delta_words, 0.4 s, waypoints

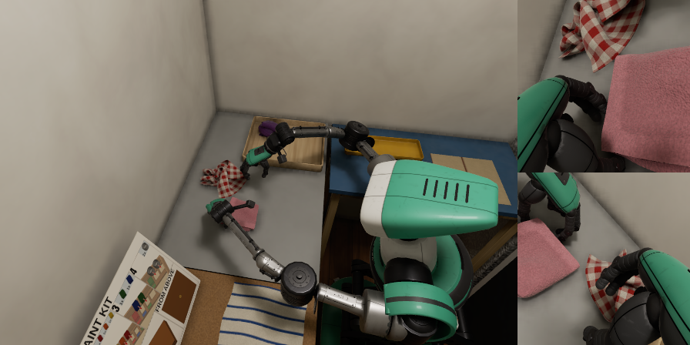R -15 941 861, 0 100 0, -100 0 -5, 45, tips 15 17 124, 23 77 125, 6 77 125, -10 40 66, -22 39 60. L -139 1046 730, 0 100 2, 31 2 -95, 50, tips 15 -15 124, 24 -81 125, 6 -79 125, -10 -40 66, -21 -39 59. Base. Camera 1861, 0 73 68, 100 0 0

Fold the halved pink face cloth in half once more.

R right 0 close 1t500500500i500499500m500500500r500500500l500500500 L left 1 down 3 away 4 tipaway 0 close 50t503462490i499521497m499519495r500500495l501500497 B500500500
